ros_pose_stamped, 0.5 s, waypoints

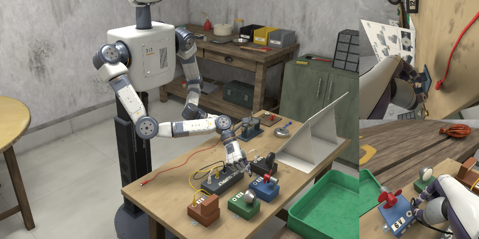R 664 17 104, 53 31 -79, 51 -86 0, 0, tips 14 36 124, 16 57 126, 6 45 63, -10 43 56, -22 42 51. L 317 283 51, 3 78 -63, -100 -2 -7, 12, tips 15 -28 124, 15 -65 126, 7 -44 74, -10 -40 66, -22 -39 59. Base. Camera 1298 -981 937, -64 62 -46, 70 72 -2
right_pose: {position: {x: 0.6637, y: 0.0165, z: 0.1043}, orientation: {x: -0.912, y: -0.248, z: -0.316, w: 0.084}}
right_gripper: {position: 0.0000}
right_thumb: {thumb_x: 0.0136, thumb_y: 0.0359, thumb_z: 0.1245}
right_index: {index_x: 0.0160, index_y: 0.0570, index_z: 0.1259}
right_middle: {middle_x: 0.0061, middle_y: 0.0449, middle_z: 0.0626}
right_ring: {ring_x: -0.0100, ring_y: 0.0431, ring_z: 0.0557}
right_little: {little_x: -0.0220, little_y: 0.0422, little_z: 0.0510}
left_pose: {position: {x: 0.3169, y: 0.2832, z: 0.0513}, orientation: {x: -0.656, y: 0.621, z: 0.284, w: 0.322}}
left_gripper: {position: 0.0116}
left_thumb: {thumb_x: 0.0146, thumb_y: -0.0280, thumb_z: 0.1243}
left_index: {index_x: 0.0154, index_y: -0.0653, index_z: 0.1258}
left_middle: {middle_x: 0.0065, middle_y: -0.0439, middle_z: 0.0741}
left_ring: {ring_x: -0.0103, ring_y: -0.0402, ring_z: 0.0657}
left_little: {little_x: -0.0217, little_y: -0.0388, little_z: 0.0595}
base: {forward: 0.0000, left: 0.0000, turn_left: 0.000}

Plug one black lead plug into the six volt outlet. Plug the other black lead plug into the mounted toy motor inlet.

right_pose: {position: {x: 0.6657, y: 0.0184, z: 0.0931}, orientation: {x: -0.912, y: -0.248, z: -0.315, w: 0.086}}
right_thumb: {thumb_x: 0.0156, thumb_y: 0.0471, thumb_z: 0.1215}
right_index: {index_x: 0.0174, index_y: 0.0457, index_z: 0.1220}
right_middle: {middle_x: 0.0060, middle_y: 0.0450, middle_z: 0.0626}
right_ring: {ring_x: -0.0101, ring_y: 0.0433, ring_z: 0.0555}
right_little: {little_x: -0.0215, little_y: 0.0418, little_z: 0.0512}
left_pose: {position: {x: 0.3154, y: 0.2838, z: 0.0352}, orientation: {x: -0.647, y: 0.623, z: 0.295, w: 0.326}}
left_gripper: {position: 0.0118}
left_thumb: {thumb_x: 0.0146, thumb_y: -0.0281, thumb_z: 0.1243}
left_index: {index_x: 0.0153, index_y: -0.0651, index_z: 0.1258}
left_middle: {middle_x: 0.0065, middle_y: -0.0441, middle_z: 0.0737}
left_ring: {ring_x: -0.0104, ring_y: -0.0404, ring_z: 0.0650}
left_little: {little_x: -0.0211, little_y: -0.0391, little_z: 0.0595}
base: {forward: 0.0000, left: -0.0001, turn_left: 0.000}
